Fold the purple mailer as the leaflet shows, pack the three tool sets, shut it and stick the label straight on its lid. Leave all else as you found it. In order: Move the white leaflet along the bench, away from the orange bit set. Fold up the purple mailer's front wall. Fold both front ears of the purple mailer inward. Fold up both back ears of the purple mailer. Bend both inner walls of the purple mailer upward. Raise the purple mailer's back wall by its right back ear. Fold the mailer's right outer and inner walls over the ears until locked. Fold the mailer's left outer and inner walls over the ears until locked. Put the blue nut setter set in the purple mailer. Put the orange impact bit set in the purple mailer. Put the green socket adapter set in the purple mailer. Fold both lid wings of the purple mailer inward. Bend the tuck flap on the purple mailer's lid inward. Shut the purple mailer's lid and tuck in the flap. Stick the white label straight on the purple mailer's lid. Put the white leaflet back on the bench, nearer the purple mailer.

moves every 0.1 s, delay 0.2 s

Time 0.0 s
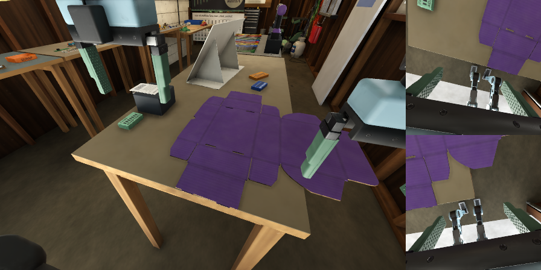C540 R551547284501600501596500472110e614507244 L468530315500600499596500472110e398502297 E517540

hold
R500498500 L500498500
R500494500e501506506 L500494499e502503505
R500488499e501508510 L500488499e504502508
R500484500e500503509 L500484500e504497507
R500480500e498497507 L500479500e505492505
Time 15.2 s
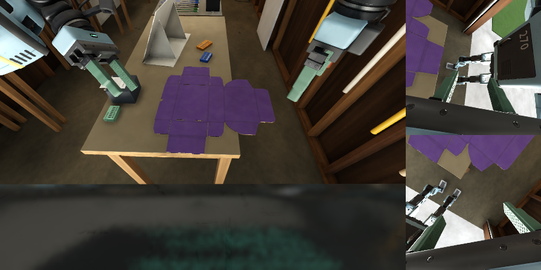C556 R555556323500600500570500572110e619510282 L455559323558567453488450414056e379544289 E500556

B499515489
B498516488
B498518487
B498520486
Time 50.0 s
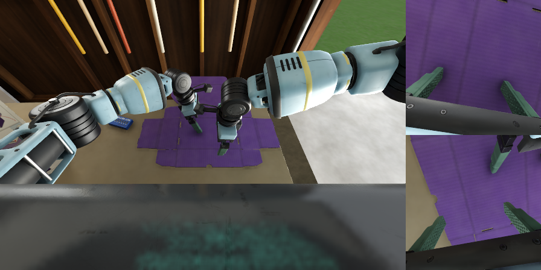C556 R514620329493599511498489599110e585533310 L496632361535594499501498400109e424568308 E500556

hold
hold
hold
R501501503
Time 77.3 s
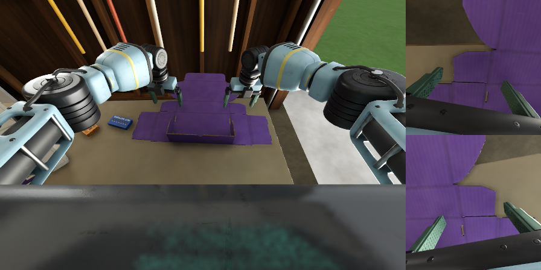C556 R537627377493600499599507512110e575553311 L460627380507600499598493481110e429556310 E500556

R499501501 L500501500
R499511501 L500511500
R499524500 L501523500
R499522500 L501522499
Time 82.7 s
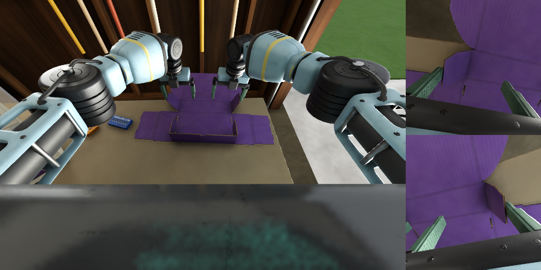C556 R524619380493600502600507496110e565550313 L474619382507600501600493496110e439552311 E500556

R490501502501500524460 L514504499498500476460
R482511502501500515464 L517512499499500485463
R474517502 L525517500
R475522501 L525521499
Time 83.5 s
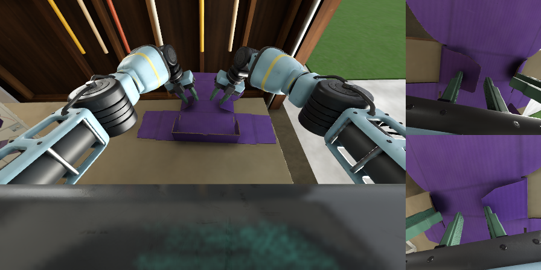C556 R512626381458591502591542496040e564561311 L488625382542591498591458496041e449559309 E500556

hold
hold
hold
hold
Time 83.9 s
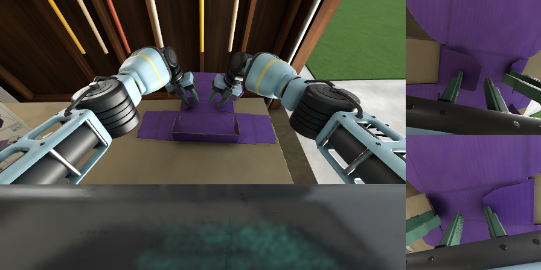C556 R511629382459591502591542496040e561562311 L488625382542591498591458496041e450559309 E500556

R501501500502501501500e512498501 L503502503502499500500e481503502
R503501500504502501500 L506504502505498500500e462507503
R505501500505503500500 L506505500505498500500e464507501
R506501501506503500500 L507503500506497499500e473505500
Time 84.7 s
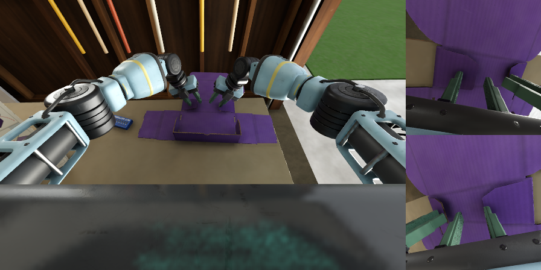C556 R513629382458590514590542496040e574560310 L491627382542590510591458496041e434562309 E500556

R495512487498498500500 L499512491498500499500
R490512475495495500500 L496512482496500500500
R486512467494494500500 L494512476496500500500
R485512467494495501500 L493512475495500499500
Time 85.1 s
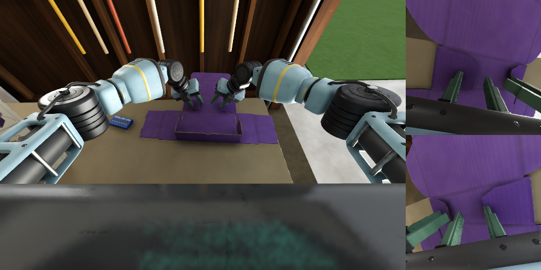C556 R514629381459589519590543497039e579561310 L492629382542589516591458496040e430563310 E500556

R488511478495497501500 L493512476495499499500
R492511489496498501500 L495512478495499499500
L497512485
L499512492
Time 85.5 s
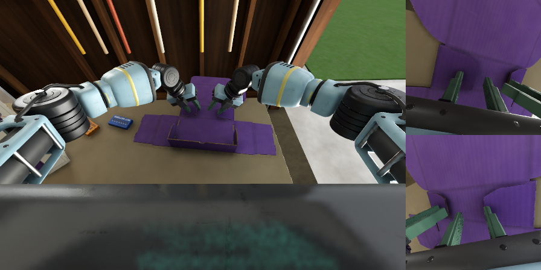C556 R510629372458590513591542500039e582560309 L489628375542590514591458498039e419563308 E500556

hold
hold
R503500500497500501500 L495492500491505501500
R510490501494499501500 L490471504487508501500
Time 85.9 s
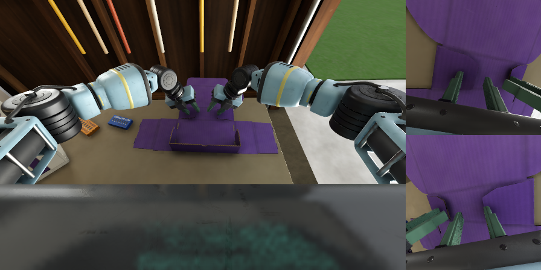C556 R510629370458590511591542500039e582560309 L488628371542590513591458499039e416563307 E500556

R517480504494500501500e507488500 L483454508491506500500e503474506
R518471503495500502500e508483500 L482453503
R520466499496500501500 L486474499
R520463498 L494492499
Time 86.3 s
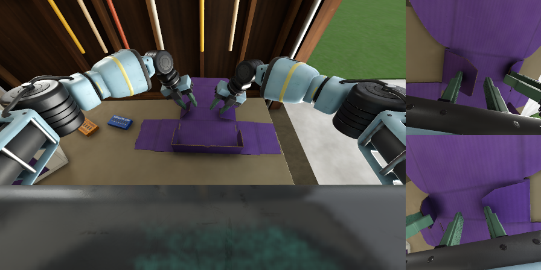C556 R514625369458591505591542497040e584558308 L485617371542591499591458496041e418557308 E500556

R514476500 L500502500
R505493500
hold
hold
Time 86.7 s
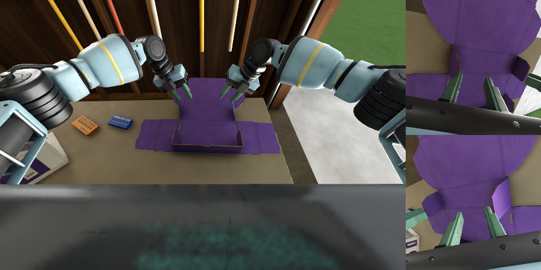C556 R521611370457590502590543496040e590551308 L481610372542591498591458496041e415553309 E500556

hold
hold
R501503500 L500503499
L500503499
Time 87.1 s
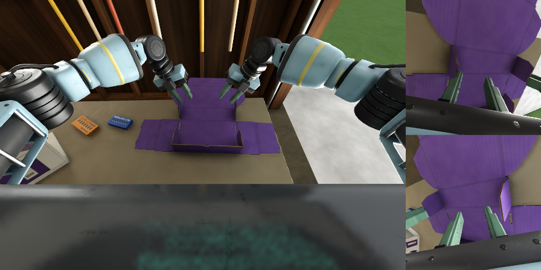C556 R521611370457590502590543496040e590551308 L481610372542591498591458496041e416553309 E500556

R500503500
hold
hold
hold
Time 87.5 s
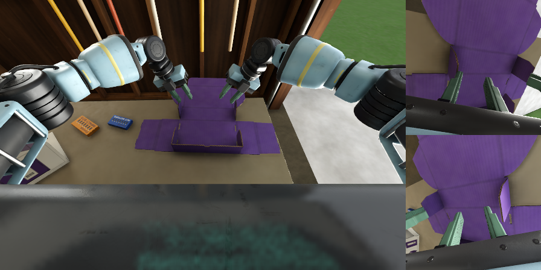C556 R521611370457590502590543496040e590551308 L481611371542591498591458496041e415553309 E500556

R521494488499499484540 L480493490501499517540
R543488477498499471540 L459486480502499532540
R553486474499500473540e521466493 L449485478502499528540
R554496474499500483540e529479487 L448496479500500515540
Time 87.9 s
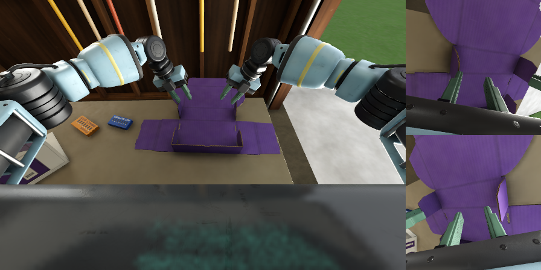C556 R522612369459591501591541496040e591549308 L480611371540592498592460496041e414551309 E500556

R553502478499500492536e537491481 L448503482499500506534
R550506481499499497500 L451507485
R543521480499496499500 L460522484499504500500
R533533481500493499500 L470533484499508500500e476512486
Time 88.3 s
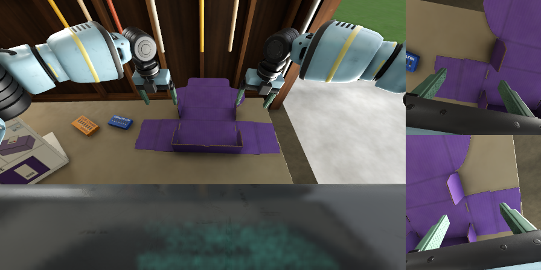C556 R547607358491600501600509496103e603539302 L457607361507600500600493496105e401543304 E500556

R519545485500490500500 L483544486499510501500e488516492
R508547489500489500500 L492546489500511500500e496519496
R502532493500493500500 L497531493500507500500
R500511498 L499510498
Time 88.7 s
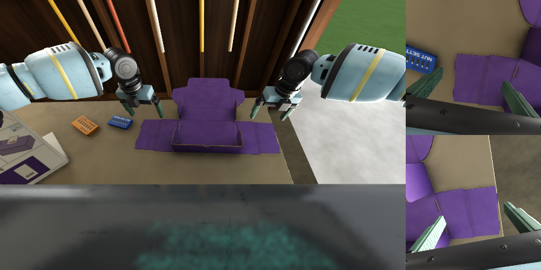C556 R560617351492600500600508503110e614545295 L444617355507600499599493489110e390548299 E500556

hold
hold
hold
hold
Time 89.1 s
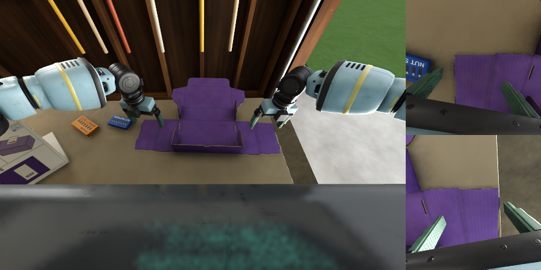C556 R562628349492600499599508512110e614548295 L443627353507600499598493481110e390551298 E500556

R500499501 L500499501
R500498501
hold
L500500500
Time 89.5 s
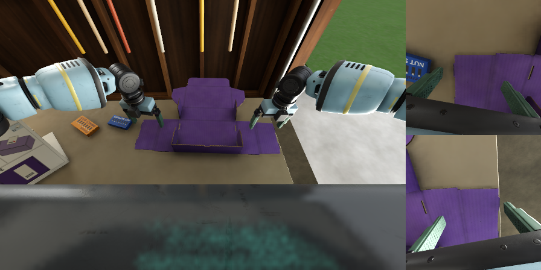C556 R562628349492600499599508512110e614548295 L443627353507600499598493481110e390551298 E500556

hold
hold
R501512499 L502514499
R503521499 L504526499
R503518499 L503522499
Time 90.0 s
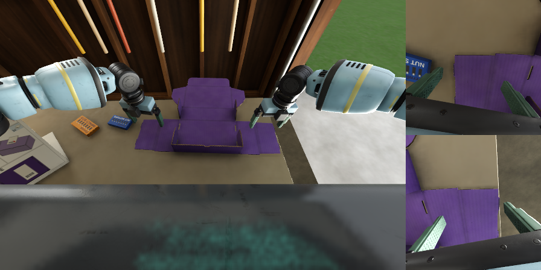C556 R562628349492600499599508512110e614548295 L443627353507600499598493481110e390551298 E500556

R501506501
hold
hold
R495500501 L502503501
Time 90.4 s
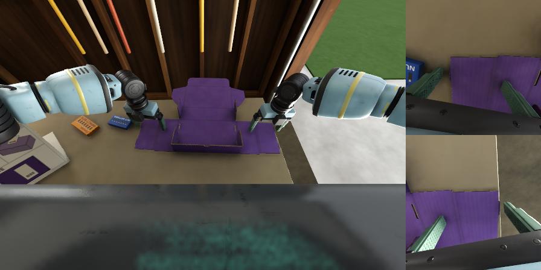C556 R562634349492600499599508512110e613551295 L443633353505600499598495482110e392554299 E500556

R491500501 L503500501
R490500501 L503499501500501497500
R489500501e494497505 L504500500
R486500501 L504501500
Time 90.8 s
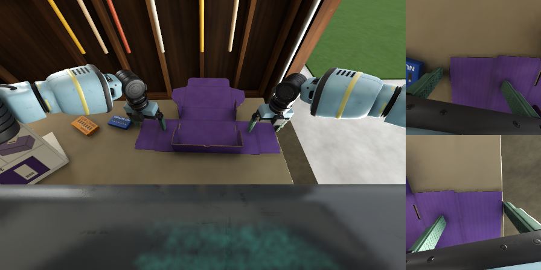C556 R561634349493600499599507511110e612551295 L444633353505600499598495482110e392554299 E500556

R484500501 L505501500
R484500500 L504502500
R484500500
hold
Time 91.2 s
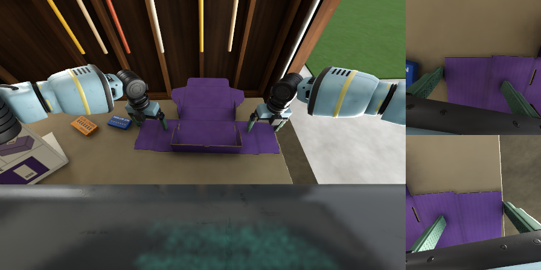C556 R560634349496600499599504509110e610550297 L445632353505600499598494481110e392554299 E500556

hold
R488499500 L504501500
R492498500501497505500 L507500500
R493497500504497506500 L507499499503501496500
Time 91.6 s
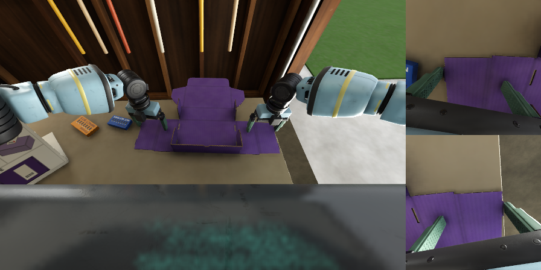C556 R560634349497600499600504509110e610550297 L445633353505600499598495481110e392554299 E500556

R492495500508497507500 L506497499507501494500
R492495500512498507500 L506497498512501493500
R493495500515498507500 L506496498515502493500e479497486
R493495499516498507500 L506496498515502491500e479498485
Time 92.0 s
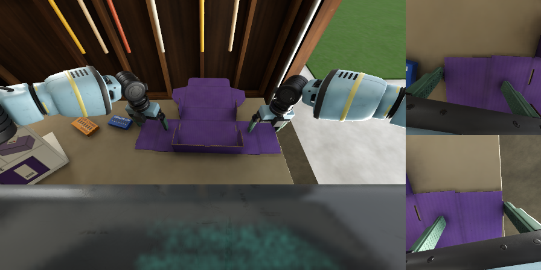C556 R561634348492599506599507511110e614550294 L446632353508600506598493481110e391554298 E500556

R493495500516500508500 L507495499514500490500
R493496502510505508500 L508496501509496492500
R493496504504509507500 L509495504504491493500
R492496506501511507500 L508495506501488492500
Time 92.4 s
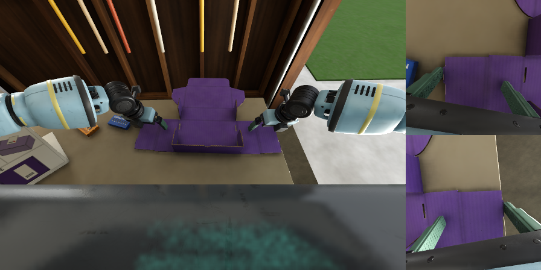C556 R561632349485595528599512512110e622550287 L446631352516595526598488481110e382554291 E500556

R493495507501511508500 L508495506500489491500
R493494504501507508500 L507495503500493492500
R493493502501503508500 L507493501501498493500
R493492500501500507500 L507492499501501494500
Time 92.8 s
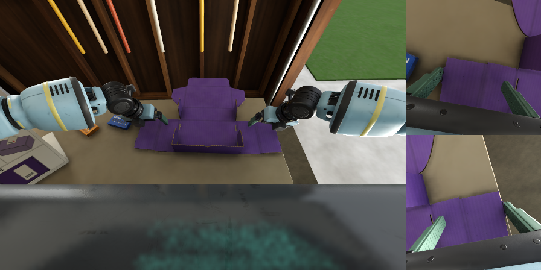C556 R560630351483593532598519497110e623552285 L447629355518593531598482497110e381555290 E500556

R492492500501499505500 L508492499500502495500
R492493500501498504500 L508493499500502495500
R492493500501498505500e501496499 L508493499
R492493500 L509493499
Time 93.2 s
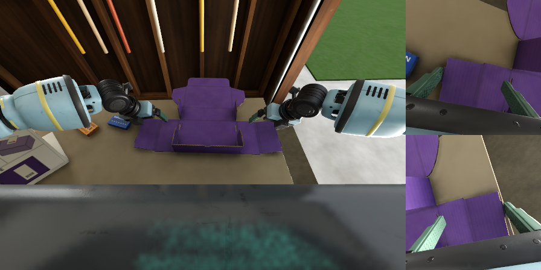C556 R560627351479592533597525494110e625551284 L447626355523592532597476499110e379555288 E500556

R491494500500500503500 L509493499
R490494500499500502500 L510494500499501498500
R489493500497500501500 L511493500497500499500
R487492500494498500500 L513492500494501501500
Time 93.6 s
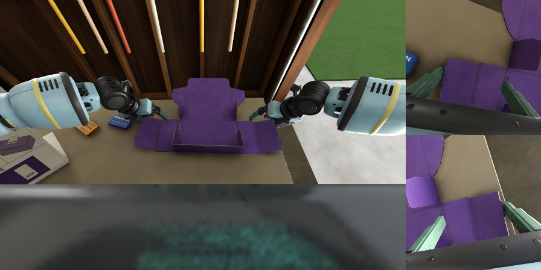C556 R559625352477592533596526495110e625550284 L448623355524592532597475498110e379554288 E500556

R486493501491497498500 L514493500491503503500
R486493501488497496500 L515492500489504505500
R485493500486497494500 L515492499487503506500
R484493500485496492500 L517493499486503508500e533490524
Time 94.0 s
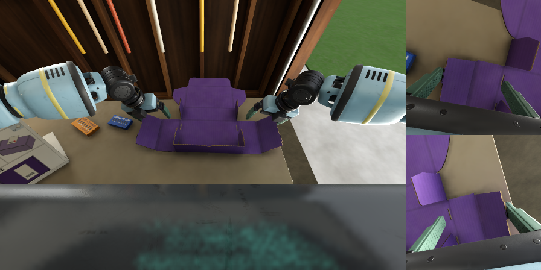C556 R556621352481595523598521495110e621548288 L451620355519596522598481499110e383552293 E500556

R484495499486496492500 L516495499486504510500
R489497499491498495500 L512497499491503507500
R495498500497499498500
hold
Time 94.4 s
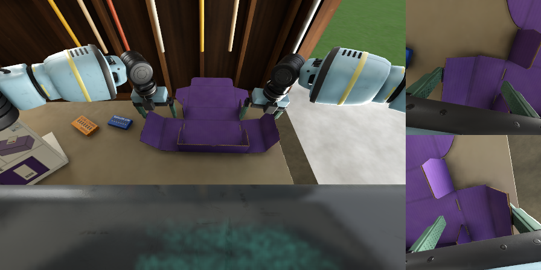C556 R551619351490599505599510496110e610545298 L457618354508600504600492497110e396548301 E500556

R499500500500500500500
hold
L502500500
R498498501499500500500 L512499501
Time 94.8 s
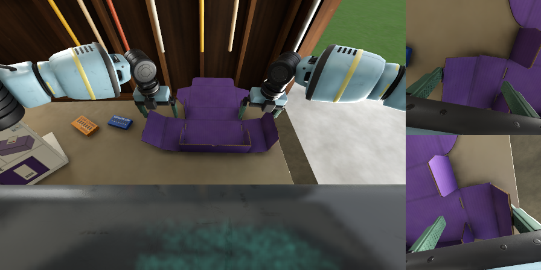C556 R549618351492600502600508496110e608545299 L458617354506600502600494496110e398547303 E500556

R494495503498500500500 L524497501499500500500
R484497504e486496508 L532497501
R473502503e480499511 L534498501499500499500
R468509502e478504512 L534500501
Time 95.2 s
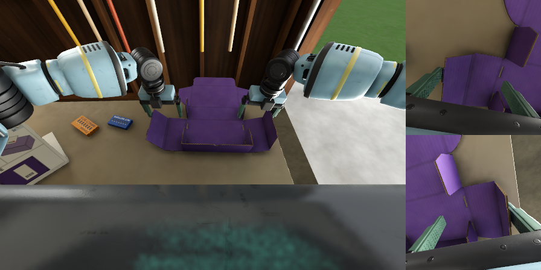C556 R548617352493600500600507496110e607544300 L464616355506600501600494497110e402547305 E500556

R469516501e478509512 L533504500
R473521501 L532509499
R479522501 L530513499
R487516500 L525519499
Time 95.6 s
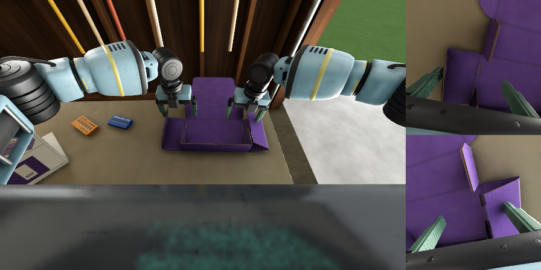C556 R536622353493600500600507496110e598546305 L478617355506600500600494497110e413548308 E500556

R496507500 L520523499
R506492500 L512516499e513506501
R515481500 L504506499
R524476499 L494491501
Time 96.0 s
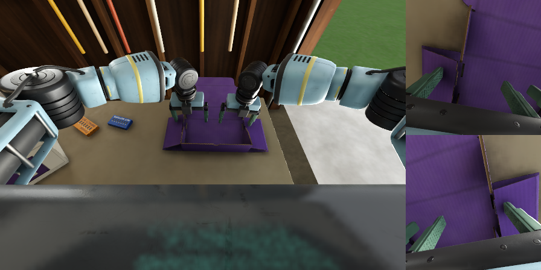C556 R532627353493600500600507496110e593549307 L488625354507600500600493497110e422553310 E500556

R529481498 L485482501
R521489499 L476477502
R508496500 L471480501
L478489500
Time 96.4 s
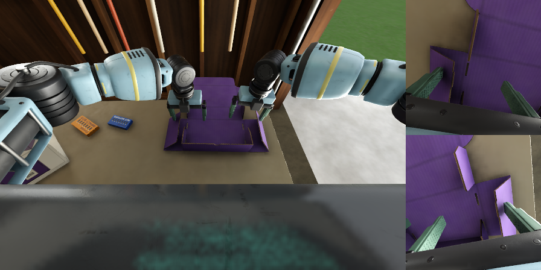C556 R542618353492600500600508496110e601545303 L484620355507600500600493497110e420551310 E500556

L491496500
hold
hold
hold
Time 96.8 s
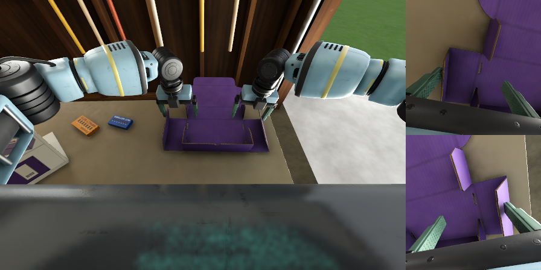C556 R543617352492600500600508496110e603545303 L477616355507600500600493497110e413548308 E500556

hold
R523501501500499500500e514497492 L483503497499501500500
R542505500500496500500e525499485 L469509492499502500500
R532520489500489500500e522507485 L478522484500507500500
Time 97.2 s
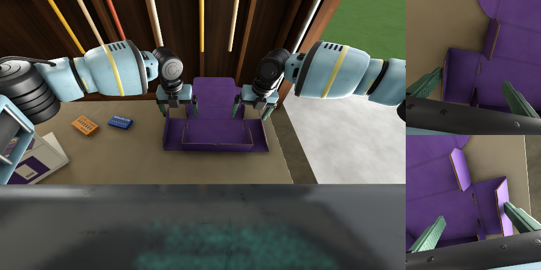C556 R543617352492600500600508497110e602545303 L477616354507600500600493496110e413548308 E500556

R507533478500484500500e510514492 L499530478500513500500
R498526483500488500500 L505522484500510500500
R499510493 L502509494
hold
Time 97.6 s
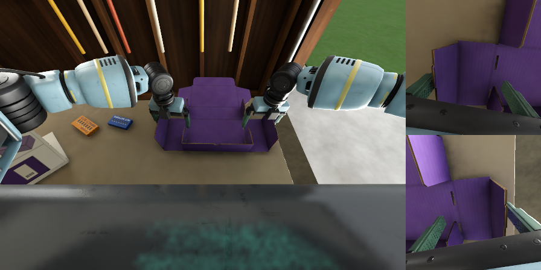C556 R553627347492600498599508513110e610547298 L470626347507600499598493484110e405552305 E500556

R499500500 L500500500
R500501500 L501500500
R504500500 L504500500
R507500500 L507500500
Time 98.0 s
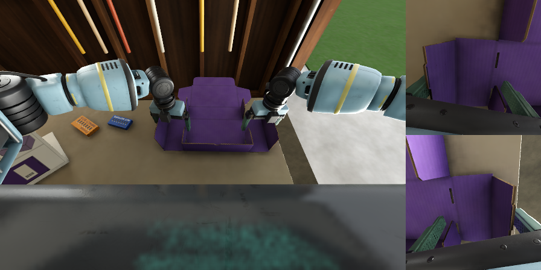C556 R553628346492600498599508514110e610548297 L470626347507600499598493483110e405553305 E500556

R505500500
hold
L500500501
hold
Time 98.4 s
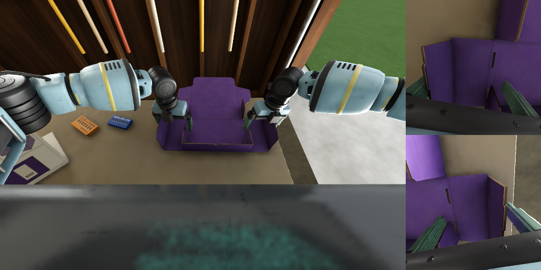C556 R555628346492600498599508514110e611548296 L472626347507600499598493483110e406553306 E500556

R500502500 L501502500
R500514500 L501514500
R499525500 L501525500e507509501
R499520500 L501520499e505507501
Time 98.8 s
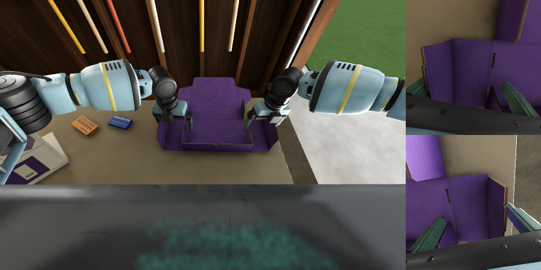C556 R555628346492600499599508514110e611548297 L472627347507600499598493483110e406553306 E500556

hold
R499506501500500501500
hold
hold
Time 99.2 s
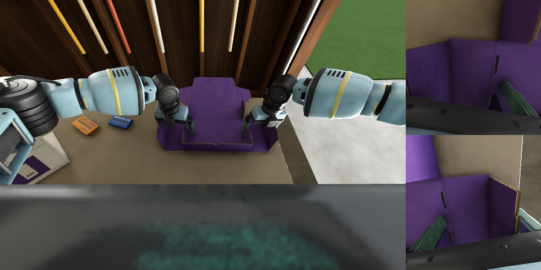C556 R555634347494600499599506514110e610551298 L472632348506600499598494484110e408555307 E500556

R496503500 L503502500
R493502501 L506501500
R490502501 L509501500
R487502500 L511501500500501498500
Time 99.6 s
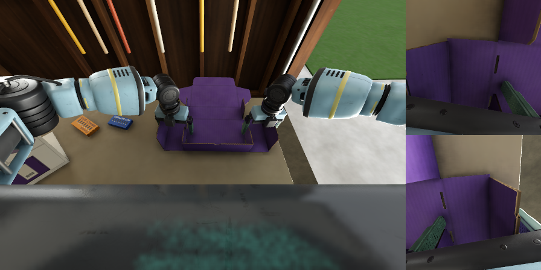C556 R555634346495600499599505514110e609551298 L472632347505600499599495484110e409555307 E500556

L508501500
R493502500
hold
hold
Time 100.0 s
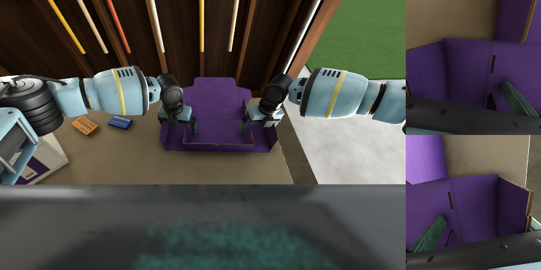C556 R552633346495600499599505514110e608551299 L475632347505600499598495483110e411556307 E500556

R495502500 L504501500
R494501499 L505500500
R495500499504500504500 L505499500503501497500
R497499499508500505500 L503497500507501495500
R498498499512499506500 L502496499512501494500
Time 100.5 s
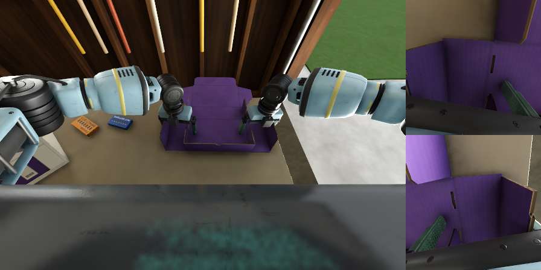C556 R551633346495600499599506514110e608551299 L476632347505600499598495483110e411556307 E500556

R498498499514499506500 L502496499515500493500
R498497499515500507500e520499483 L502496499515500493500
R498497499515502508500 L502497499514499493500
R497498501510506507500 L503498501509495493500
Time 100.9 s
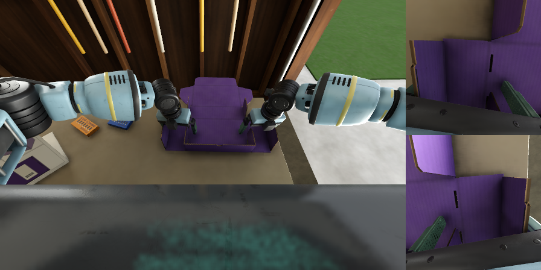C556 R551632346489598515598509516110e614551294 L476631347512598515598491482110e404555305 E500556

R496500503504510507500 L504499503504490493500
R496499507502513507500 L504498506502487493500e497503498
R497497507502513508500 L504498505501487492500e497502498
R497495505502508508500 L503495503501492493500
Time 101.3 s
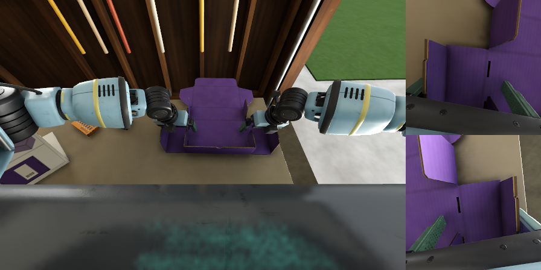C556 R551631347483594528598515509110e619552290 L476629348517594528598485488110e399556302 E500556

R497494502502503507500 L503494501501497494500
R497492501502501505500 L504492501502499495500
R496491500502500504500 L504492500501500496500
R495491500501499504500 L505492499501501496500
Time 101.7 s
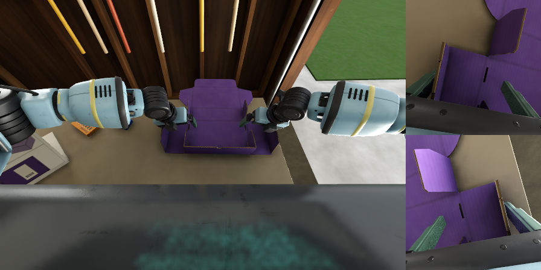C556 R551629349479593531597523496110e620552288 L476628349521593531598478501110e397556301 E500556

R494492500501499504500 L505493499500501496500
R493492500 L506493499
R492492499 L507492500
R491491500500499502500 L509491500
